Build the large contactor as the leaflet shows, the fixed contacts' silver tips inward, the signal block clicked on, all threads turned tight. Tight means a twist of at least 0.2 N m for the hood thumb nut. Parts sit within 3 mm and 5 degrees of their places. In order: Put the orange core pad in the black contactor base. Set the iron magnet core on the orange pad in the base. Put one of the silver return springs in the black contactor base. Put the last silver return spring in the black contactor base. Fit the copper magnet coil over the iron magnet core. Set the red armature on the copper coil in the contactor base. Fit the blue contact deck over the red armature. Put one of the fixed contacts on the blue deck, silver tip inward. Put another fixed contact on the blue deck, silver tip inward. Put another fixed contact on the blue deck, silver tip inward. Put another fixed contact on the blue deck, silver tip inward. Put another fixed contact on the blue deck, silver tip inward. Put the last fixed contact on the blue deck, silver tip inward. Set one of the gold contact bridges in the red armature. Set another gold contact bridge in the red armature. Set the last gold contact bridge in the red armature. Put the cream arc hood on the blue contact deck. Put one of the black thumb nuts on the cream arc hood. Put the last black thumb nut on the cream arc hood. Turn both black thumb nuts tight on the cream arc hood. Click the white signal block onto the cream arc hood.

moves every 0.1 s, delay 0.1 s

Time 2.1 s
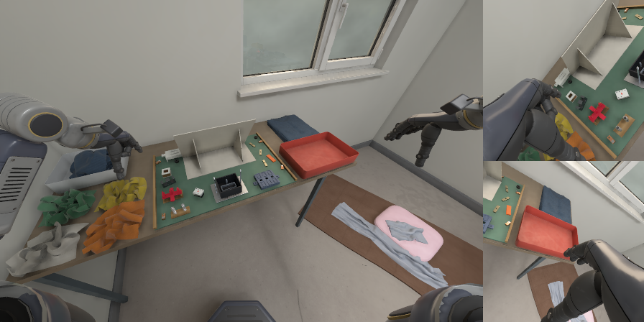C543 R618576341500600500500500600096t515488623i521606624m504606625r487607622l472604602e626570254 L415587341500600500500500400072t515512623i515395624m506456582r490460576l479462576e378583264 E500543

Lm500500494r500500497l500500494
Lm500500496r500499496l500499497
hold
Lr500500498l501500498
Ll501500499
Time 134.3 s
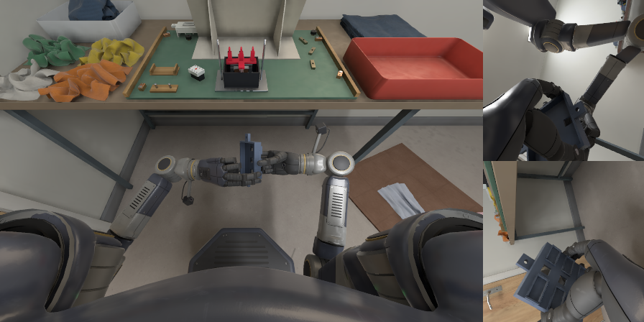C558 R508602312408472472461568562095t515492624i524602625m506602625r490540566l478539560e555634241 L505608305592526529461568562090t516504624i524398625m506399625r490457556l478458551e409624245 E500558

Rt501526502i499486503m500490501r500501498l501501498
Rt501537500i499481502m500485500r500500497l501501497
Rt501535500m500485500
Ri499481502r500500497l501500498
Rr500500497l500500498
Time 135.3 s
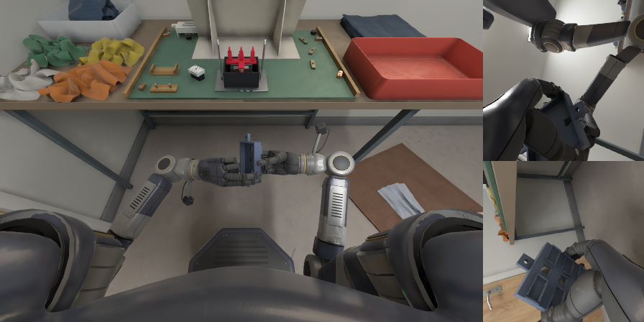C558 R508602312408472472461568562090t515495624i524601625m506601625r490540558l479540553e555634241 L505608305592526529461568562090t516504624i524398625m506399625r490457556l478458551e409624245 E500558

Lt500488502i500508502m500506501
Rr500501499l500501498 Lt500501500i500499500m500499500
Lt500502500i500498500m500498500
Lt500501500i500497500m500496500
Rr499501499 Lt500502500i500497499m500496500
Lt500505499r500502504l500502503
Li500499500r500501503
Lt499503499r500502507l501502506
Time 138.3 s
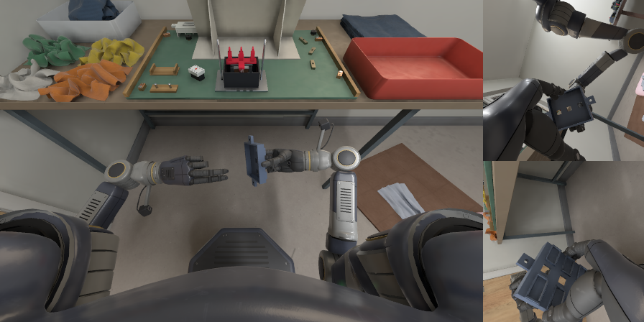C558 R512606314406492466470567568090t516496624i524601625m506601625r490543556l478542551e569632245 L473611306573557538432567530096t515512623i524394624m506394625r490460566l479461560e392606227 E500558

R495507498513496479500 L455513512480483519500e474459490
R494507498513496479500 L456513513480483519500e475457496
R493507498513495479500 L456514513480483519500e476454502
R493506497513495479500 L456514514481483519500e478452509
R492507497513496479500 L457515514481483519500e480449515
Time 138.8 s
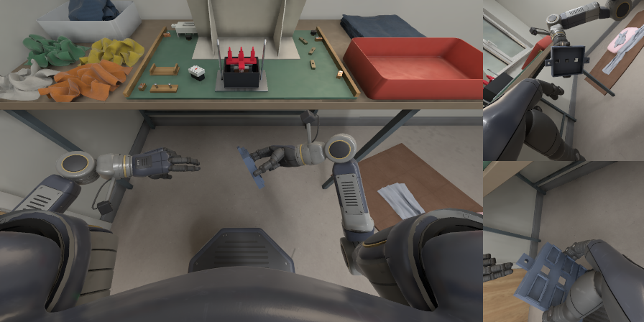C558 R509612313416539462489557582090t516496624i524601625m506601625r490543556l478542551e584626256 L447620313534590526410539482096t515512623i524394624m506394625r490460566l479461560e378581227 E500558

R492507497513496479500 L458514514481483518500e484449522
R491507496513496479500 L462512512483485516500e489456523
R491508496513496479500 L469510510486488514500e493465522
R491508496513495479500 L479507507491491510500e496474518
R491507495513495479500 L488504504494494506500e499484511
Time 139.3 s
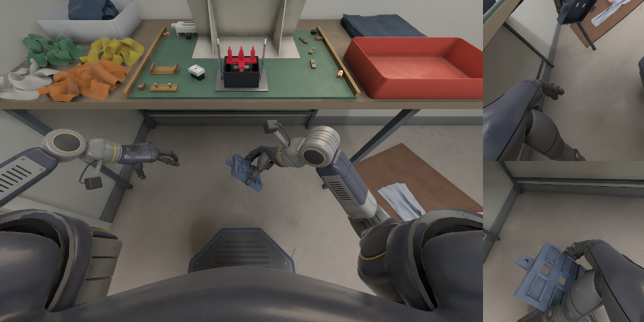C558 R505618311443577471501536593090t516496624i524601625m506601625r490543556l478542551e590617274 L427627319503600503412504452096t515512623i524394624m506394625r490460566l479461560e373559238 E500558

R490508495513496479500 L494502501e500494506
R490509496513496479500
R490509496513495479500
R490509495512495479500e469478541
R491508496511496482500e469480533
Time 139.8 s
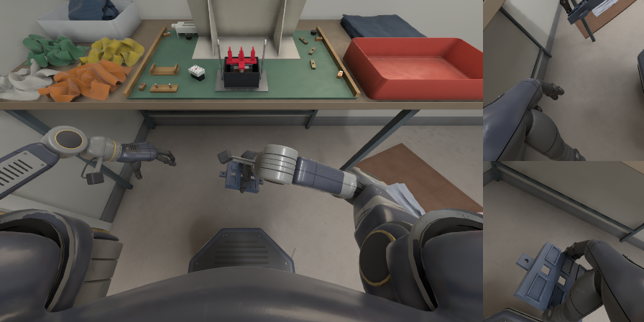C558 R501624310482598489502512599090t516495624i524601625m506601625r490543556l478542551e579605297 L425628319500600500413500450096t515512623i524394624m506394625r490460566l479461560e373558239 E500558

R493506497510497485500
R496504497507498490500
R498502497504499494500
R499501498
R500500499500499499500
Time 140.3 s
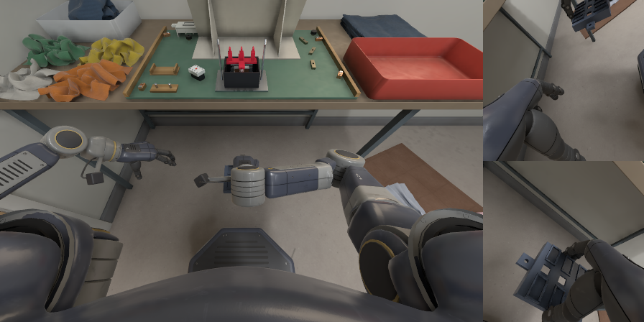C558 R499627309500600500500500600090t516495624i524601625m506601625r490543556l478542551e569601305 L425628319501600500413501450096t515512623i524394624m507394625r490460566l479461560e373558239 E500558

hold
R501499499500500500500t500533500i499480503m499484500
hold
hold
hold
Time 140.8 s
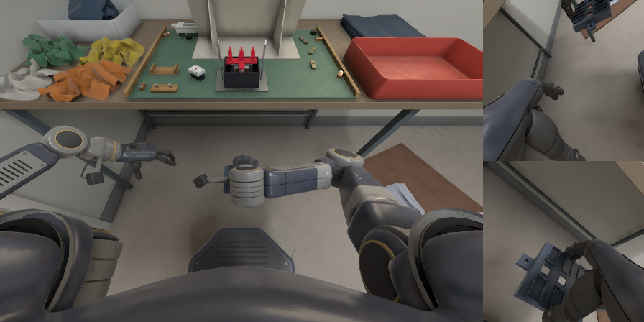C558 R499627309500600500500500600090t515495624i524601625m506601625r490543556l478542551e569601305 L425627319501600500413501450096t515512623i524394624m506394625r490460566l479461560e373558239 E500558

hold
L501499499
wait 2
L501500499
Li499500500m500504500
Li496500500m498524497
Li494500500m498552479
Li493501500m500553460
Lm502535456
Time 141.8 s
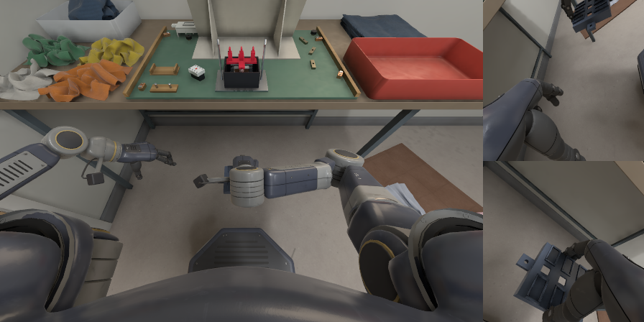C558 R499627309500600500500500600090t515495624i524601625m506601625r490543556l478542551e569601305 L425628319501600500413501450084t515512623i519394624m504433615r490460566l479461560e373558239 E500558

Lm502514472
Li499500500m500504490
Lm500502494
hold
R500498500 L500497499
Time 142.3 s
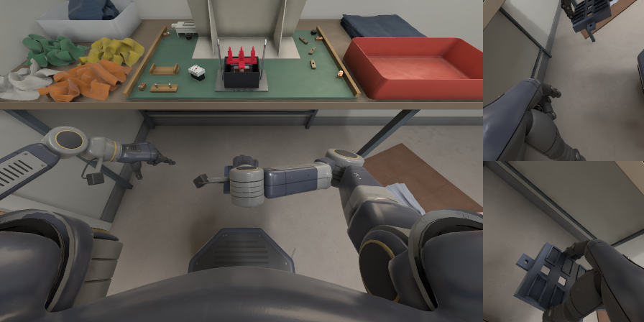C558 R499627309500600500500500600090t515495624i524601625m506601625r490543556l478542551e569601305 L425628319501600500413501450072t515512623i515395624m506457577r490460566l479461560e373558239 E500558

R500495500e500494501 L500494499m500500499e500495501
R501491499e500490500 L501491499e500490502
R501487499e501487500 L501488499e500487502
R501484499e500485500 L501485499e500485502
R501481499e500482500 L501481500e500483501
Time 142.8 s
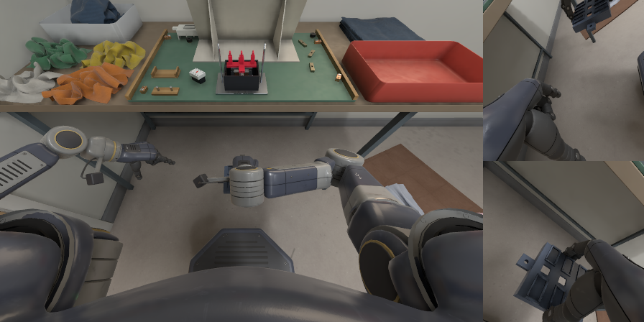C558 R499627309500600500500500600090t515495624i524601625m506601625r490543556l478542551e569600305 L425627319501600500413501450071t515512623i515395624m506457574r490460566l479461560e373557239 E500558

R500478499e499480500 L501478500e500481501
R500475500e498478501 L500475499e500478501
R501475500e499478501 L500475499e500478500
R501476499e500479501 L501476499e500479501
R501479499e500480500 L501478499e500480501
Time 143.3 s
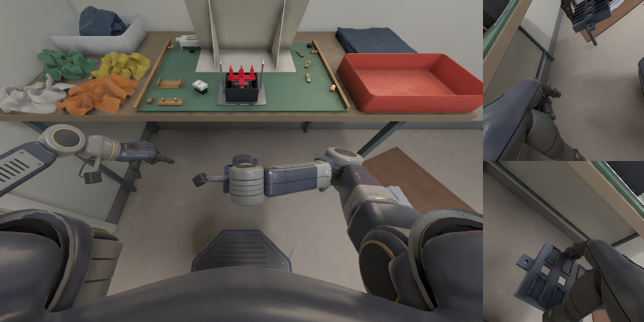C558 R499625309500600500500500600090t515495624i524601625m506601625r490543556l478542551e569599305 L425626319501600500413501450071t515512623i515395624m506457574r490460566l479461560e373556239 E500558

R501482499e501481500 L500481499e500482501
R501481500e500481500 L500481500e500482501
R500480500e500481500 L501481500e500482502
R500480499e500480500 L501480499e500481502
R501480499e500480499 L501480499e500481501
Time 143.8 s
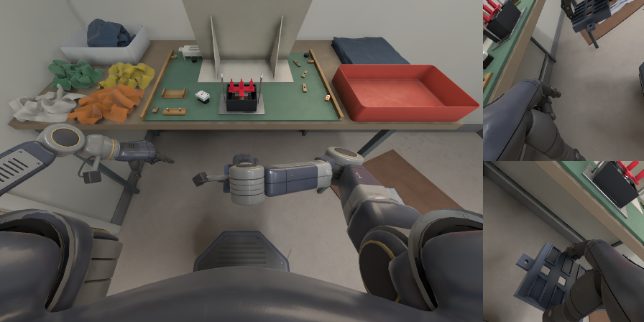C558 R499625309500600500500500600090t515495624i524601625m506601625r490543556l478542551e569599305 L425626319501600500413501450071t515512623i515395624m506457574r490460566l479461560e373556239 E500558

R501479499e500480500 L501479499e500480501
R501479499e500480500 L501479499e500481501
R501480499e500480500 L501480499e500481501
R501480499e500481500 L500481499e500481502
R501480499e500481500 L500481499e500481502
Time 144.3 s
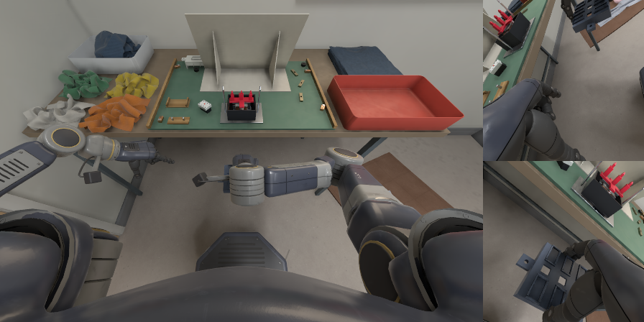C558 R499625309500600500500500600090t515495624i524601625m506601625r490543556l478542551e569599305 L425626319501600500413501450071t515512623i515395624m506457574r490460566l479461560e373556239 E500558

R500481499e500481500 L501480499e500482502
R500481499e500480500 L501480499e500482502
R501479499e500480500 L501479499e500480502
R501479500e500480500 L501479499e500480502
R501480499e501480500 L501480499e500481502
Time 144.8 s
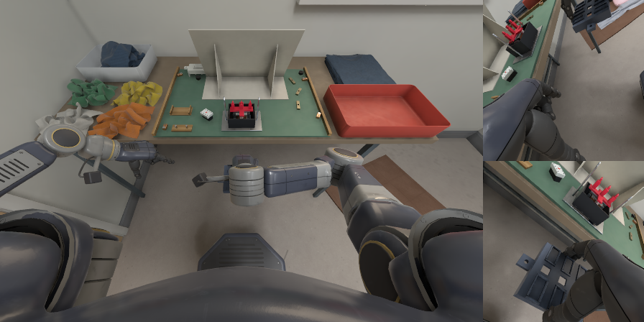C558 R499625309500600500500500600090t515495624i524601625m506601625r490543556l478542551e569599305 L425626319501600500413501450071t515512623i515395624m506457574r490460566l479461560e373556239 E500558

R501479499e500480500 L501479499e500481502
R501480499e500480500 L501480499e500481502
R501480499e500480500 L501480499e500481501
R501479499e500480500 L500479499e500481501
R501479499e500480500 L500479499e500481501
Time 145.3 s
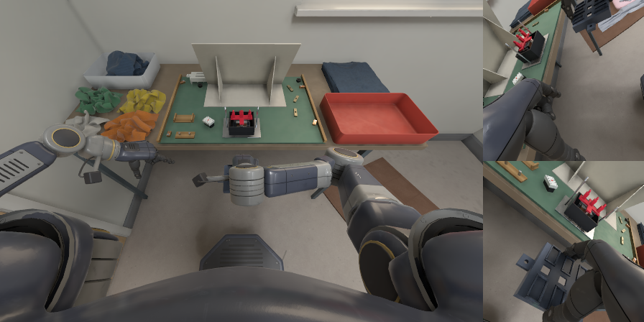C558 R499625309500600500500500600090t515495624i524601625m506601625r490543556l478542551e569599305 L425626319501600500413501450071t515512623i515395624m506457574r490460566l479461560e373556239 E500558

R501480499e500480500 L501480499e500481502
R501481499e500481500 L501481499e500481502
R501481499e500482500 L501481499e500482502
R501481499e500482500 L501481499e500482502
R501481499e500481500 L501481499e500482502
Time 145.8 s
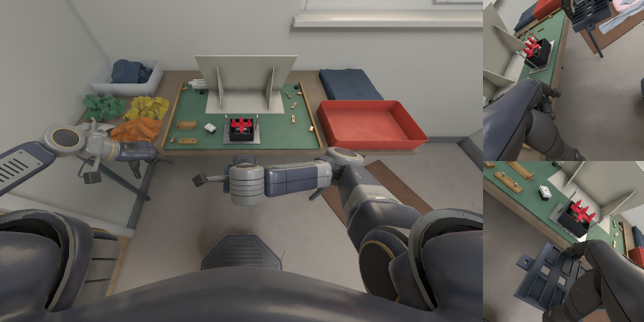C558 R499625309500600500500500600090t515495624i524601625m506601625r490543556l478542551e569599305 L425626319501600500413501450071t515512623i515395624m506457574r490460566l479461560e373556239 E500558

R501481499e500481500 L501481499e500482502
R501481499e500481500 L501481499e500483502
R501481499e500481499 L501481499e500483502
R501484499e502481498 L501483499e500482502
R501487499e503483498 L501487499e500484503
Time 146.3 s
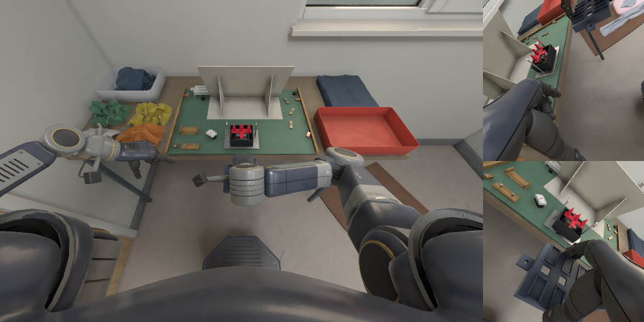C558 R499626309500600500500500600090t515495624i524601625m506601625r490543556l478542551e569599305 L425626319501600500413501450071t515512623i515395624m506457574r490460566l479461560e373556239 E500558

R501491499e501489499 L501491499
R501495499e500495500 L501495499
hold
hold
R501498499
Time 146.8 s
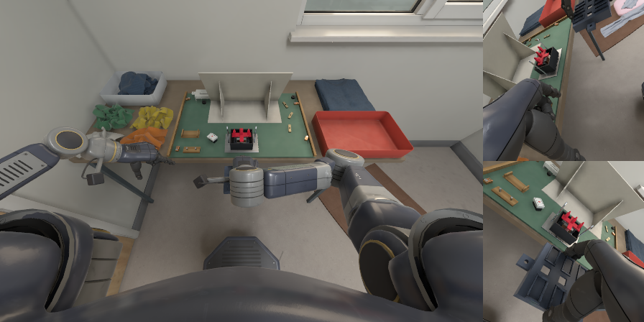C558 R499627309500600500500500600090t515495624i524601625m506601625r490543556l478542551e570601304 L425628319501600500413501450071t515512623i515395624m506457574r490460566l479461560e373558239 E500558

hold
Rt502532500i498480502m500484500
B501500500
B507500500
B516500500
B526500500
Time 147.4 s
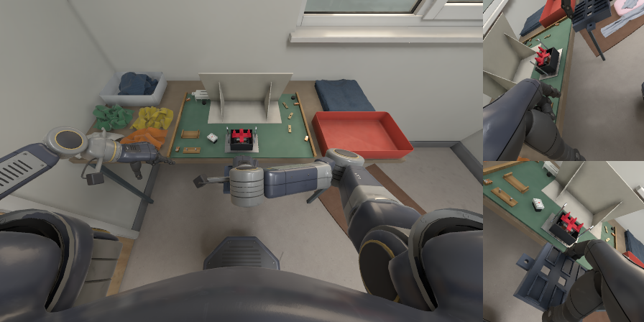C558 R499627310500600500500500600090t516495624i523600625m506600625r490543556l478542551e570601306 L425627320501600501413501450071t515512623i515395624m506457574r490460566l479461560e373558241 E500558

B535500500
B542500499
B548500499
B552500499
B554500500
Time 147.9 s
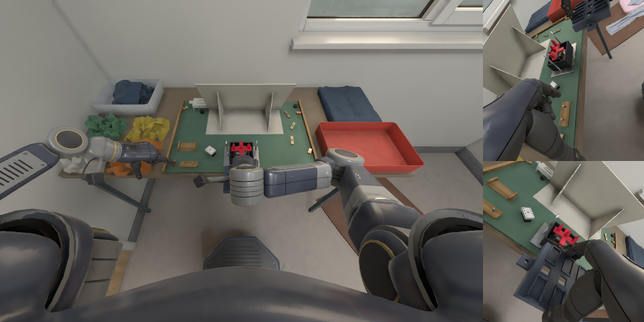C558 R499627310500600500500500600090t516495624i523600625m506600625r490543556l478542551e570601305 L425628319501600500413501450071t515512623i515395624m506457574r490460566l479461560e373558240 E500558

Rt500533500 B555500500
B555500500
B553500499
B549500499
B544500500
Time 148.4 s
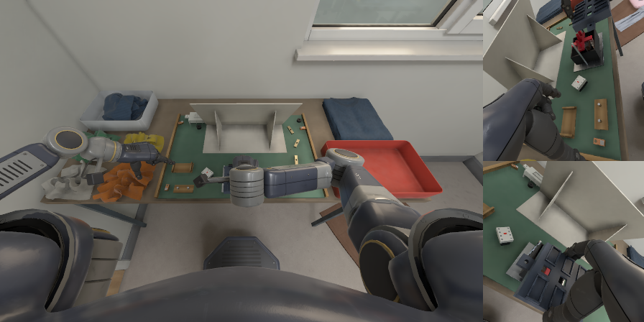C559 R499627309500600500500500600090t515495624i523600625m506600625r490543556l478542551e569601304 L425628319501600500413501450071t515512623i515395624m506457574r490460566l479461560e373558238 E500558

L501498497 B537500500
B529500500
B520500500
B511500500
hold
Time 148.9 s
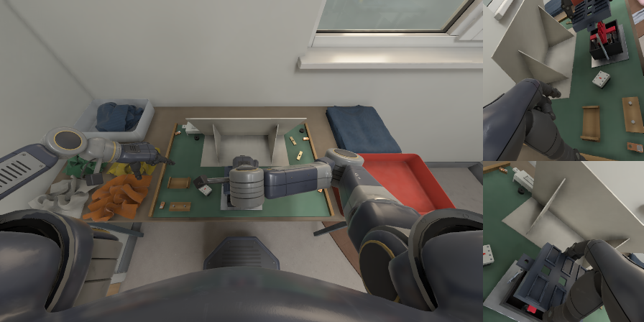C559 R499627308500600500500500600090t515495624i523600625m506600625r490543556l478542551e569601303 L425628318501600500413501450071t515512623i515395624m506457574r490460566l479461560e373558237 E500558

hold
hold
hold
hold
hold
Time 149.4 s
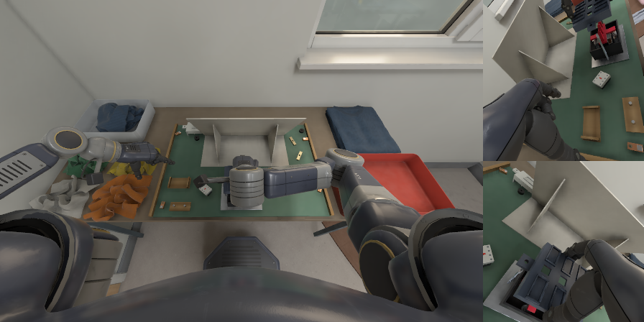C558 R499627309500600500500500600090t515495624i523600625m506600625r490543556l478542551e570601305 L425628319501600500413501450071t515512623i515395624m506457574r490460566l479461560e373558239 E500558

hold
hold
R501499498
R501501498
R501504498
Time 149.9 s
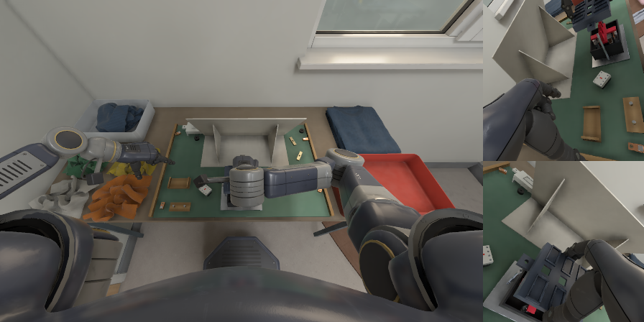C558 R499627309500600500500500600090t515495624i523600625m506600625r490543556l478542551e570601305 L425627319501600500413501450071t515512623i515395624m506457574r490460566l479461560e373558239 E500558

R501505497501500499500
R501504497
R501504496
R502505496
R502504497501500500500
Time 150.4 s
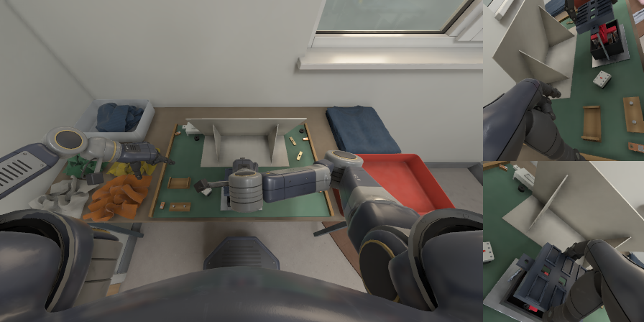C558 R499630308501600501500499600090t515495624i523600625m506600625r490543556l478542551e570602304 L425628319501600500413501450071t515512623i515395624m506457574r490460566l479461560e373558239 E500558

R501504497501500499500
R501504498
R502503499
R502503500
R502502500
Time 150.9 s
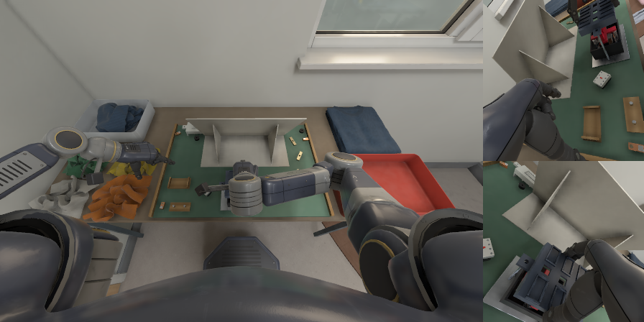C558 R500633307502600501499499600090t515495624i523600625m506600625r490543556l478542551e570603303 L425628319501600500413501450071t515512623i515395624m506457574r490460566l479461560e373558239 E500558

R502502500
R502502500
R501503499
R501504499
R501505499
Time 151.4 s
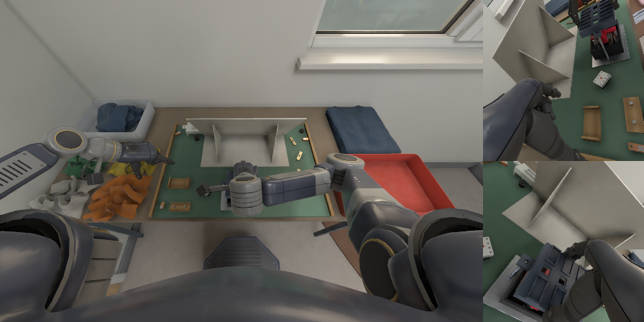C558 R500635308502600501500499600090t515495624i523600625m506600625r490543556l478542551e571603302 L425627319501600500413501450071t515512623i515395624m506457574r490460566l479461560e373558239 E500558

R501504499i500481502
R501504499
R501504499
R501505499
R501505499
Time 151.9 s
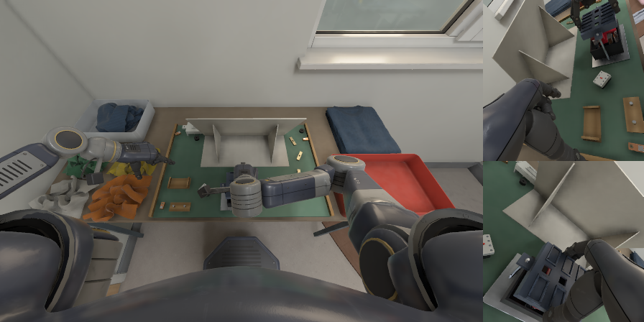C558 R500637308502600502500498600090t514495624i524600625m506601625r490543556l478542551e572604301 L425627319501600500413501450071t515512623i515395624m506457574r490460566l479461560e373558239 E500558

R500505498
R500505498e501499501
R501505499e502498501
R501505499
R501504499
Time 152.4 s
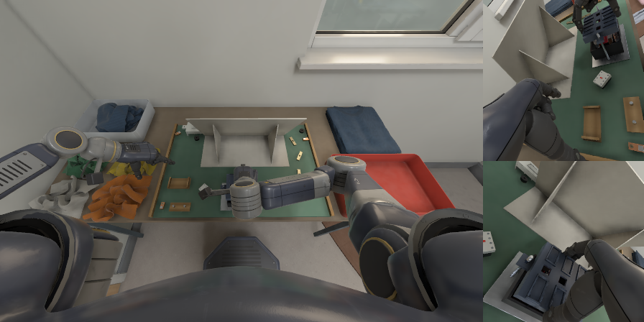C558 R500641308502600501500499600090t515495624i524600625m506601625r490543556l478542551e573604301 L425627319501600500413501450071t515512623i515395624m506457574r490460566l479461560e373558239 E500558

R501504499
R501505499
R501505499
R501504499
R501504499t502532500
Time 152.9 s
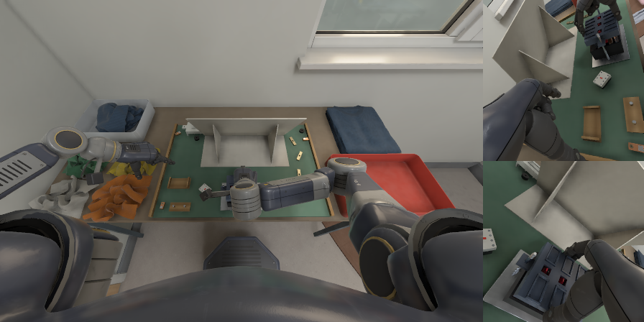C558 R500643308502600501500499600090t515495624i524600625m506601625r490543556l478542551e574605300 L425627319501600500413501450071t515512623i515395624m506457574r490460566l479461560e373558239 E500558

R501505499
R501505499
R501504499
R501504499
R501505499
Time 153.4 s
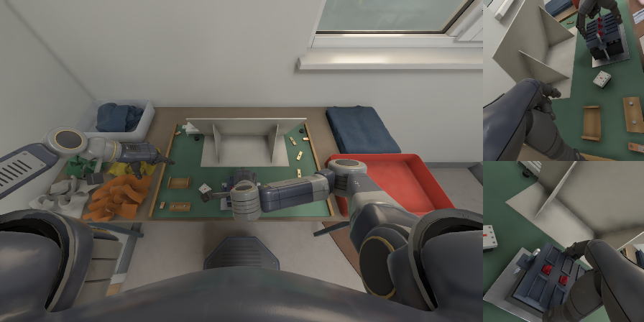C558 R500646308502600501499499600090t515495624i524600625m506601625r490543556l478542551e574606299 L425627319501600500413501450071t515512623i515395624m506457574r490460566l479461560e373558239 E500558

R501505499
R501504499
R501504499
R501504499
R501502499
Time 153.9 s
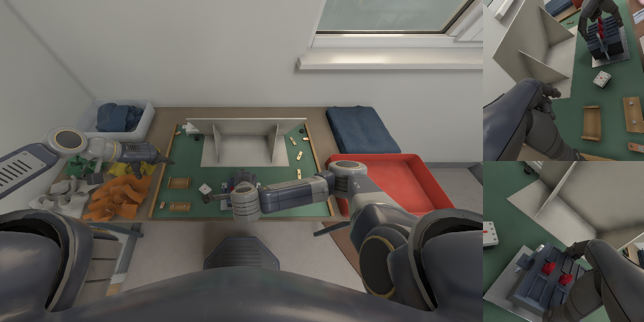C558 R500649308502600501499499600090t515495624i524600625m506601625r490543556l478542551e575606298 L425627319501600500413501450071t515512623i515395624m506457574r490460566l479461560e373558239 E500558

hold
R501500499
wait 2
Rt501516502i499490502m500492501
Rt500499500i500499500m500499500
Rt500498500i500501500m500501500
Rt500498500i500503500m500503500
Rt500498500i500504500m500504500
Rt500495499i500505499m500504500r500499502l500499501
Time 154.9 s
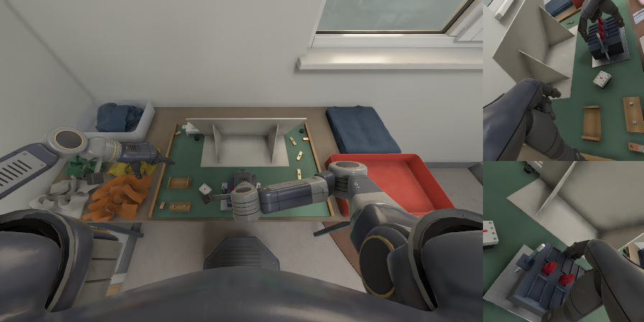C558 R500649308502600501500499600096t515491624i524604624m506603626r490543556l478542551e575606298 L425627319501600500413501450071t515512623i515395624m506457574r490460566l479461560e373558239 E500558

Rt500496499i500502499r500497503l501497503
R501500499r500498506l501498505
Ri500499500r500499504
Rr500500503
Rr500500502l500501503
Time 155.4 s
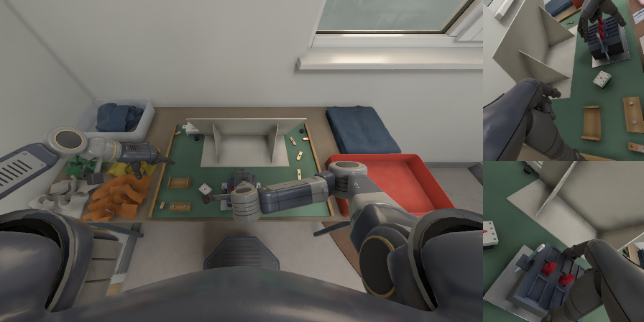C558 R500649308502600502500498600096t515487623i524605625m506606625r490540561l479539556e575606298 L425627319501600500413501450071t515512623i515395624m506457574r490460566l479461560e373558239 E500558

Rr500500502
Rr500500502
Ri500501500r500500502l500500501
Rr500500502
Rr500500502l500499501
Ri499501500
hold
Rl501500501
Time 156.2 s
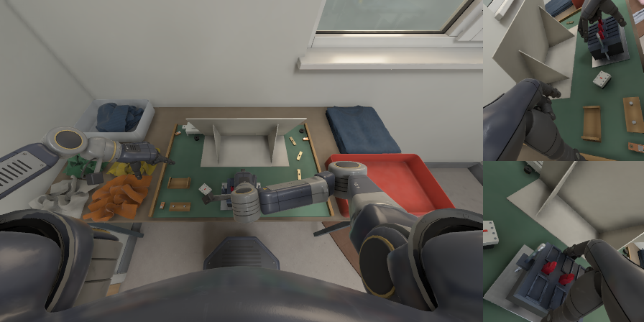C558 R500650308502600501499499600096t515487623i523606624m506606625r490540566l479539560e575606298 L425627319501600500413501450071t515512623i515395624m506457574r490460566l479461560e373558239 E500558

hold
hold
Ri501499500
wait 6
R501493499 L500500493500502500500t500486502i499508502
R501482499e497494506 L497500482500507500500t500483502i499511502
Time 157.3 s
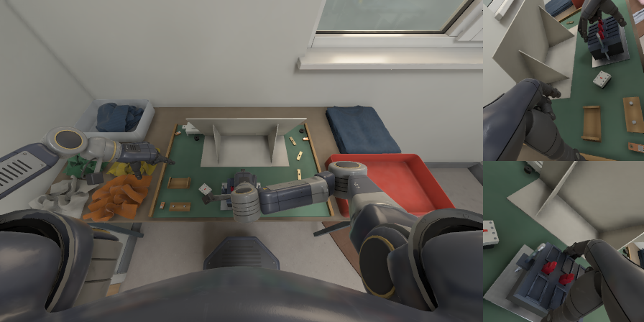C558 R500648308502600501500499600096t515487623i524605624m506606625r490540566l479539560e575606298 L425628318501600500413501451068t515510623i515396624m506457574r490460566l479461560e373558238 E500558

R502474499500497500500e499490509 L493505470500512500500t500485501i500512501
R504470500500493500500e507487508 L491515461500517500500t500490500i500511500
R513465503500488500500e522481505 L492529462500520500500t500490500i500510500
R526461504500484501500e542474498 L494544471500522501500t500487500i500511500
R537465504499482501500e560471484 L497549482500521501500t500488500i500511500
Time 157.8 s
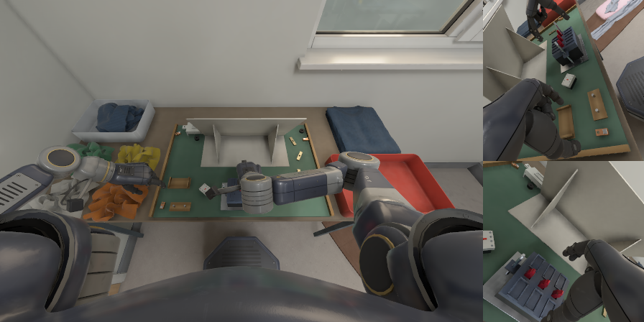C558 R506631309501600502482498598096t515487623i524605624m506606625r490540566l479539560e585597302 L421641301501600500402501482037t515488625i515415626m506457574r490460566l479461560e375567229 E500558

R545473504499481500500e572468465 L499543491500518501500t500490500i500510500
R549481502500481500500e578453449 L500532495500513501500t500492500i500512500
R551488500500482500500e574442433 L501520497500507500500t500491500i500513500
R552492498499483500500e559447417 L500512498500504500500t501497499i501506499
R552495498499482500500 L500505499i500503500
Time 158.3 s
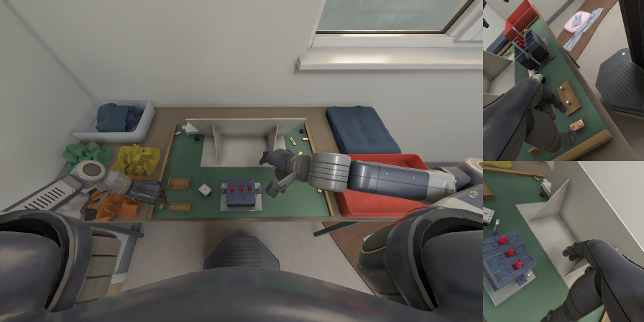C558 R532621310501600501449500586096t515487623i524605624m506606625r490540566l479539560e622572270 L420657298500600500400500504015t515474625i515432626m506457574r490460566l479461560e375576235 E500558

R551498499499482501500e522445419 Lt500497499i500505499e500502503
R547499500499484501500e507438440 Lt501485497i502516496m500500498r500499498l500500498
R543500501500486501500e499457455 Lt502474492i504526490m500500497r500500497l500500497
R539502500500487501500e498491463 Lt500501500i500501500m500499500r500500501l500499500
R536503498500487500500e499514469 Lt499509503i498488504m500500502r500500502l500500502
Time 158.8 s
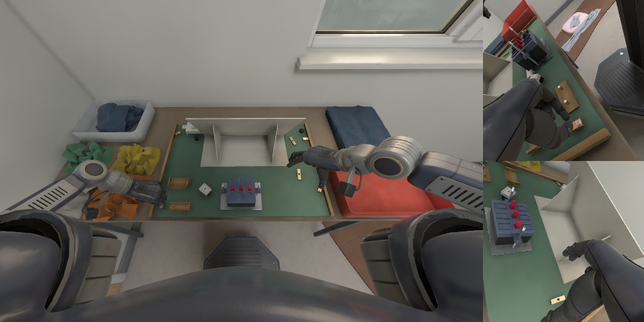C558 R557621310500600500427500568096t515487623i524605624m506606625r490540566l479539560e627550237 L420657298500600500400500504000t516461621i517449621m506457572r490460564l479461558e375576236 E500558

R530505497500488500500e499519479 Lm500500502l500500502
R519506497500492500500
R509506497500495500500
Lt500501500
hold
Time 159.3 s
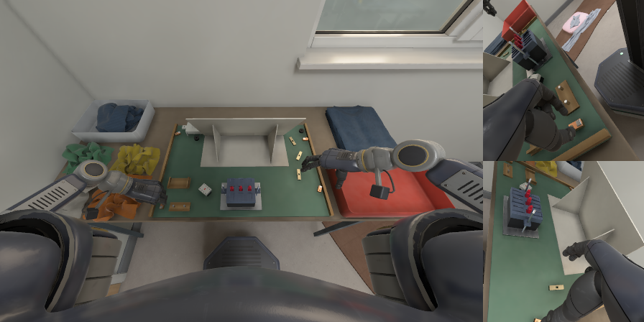C558 R566624310499600500418499558096t515487623i524605624m506606625r490540566l479539560e626557231 L420657298500600500400500504010t515471624i515436625m506456574r490460566l479461560e375576236 E500558

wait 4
L500500499
hold
Ri499500500m500498500
Ri497500500m499481499
Ri494500500m498455485
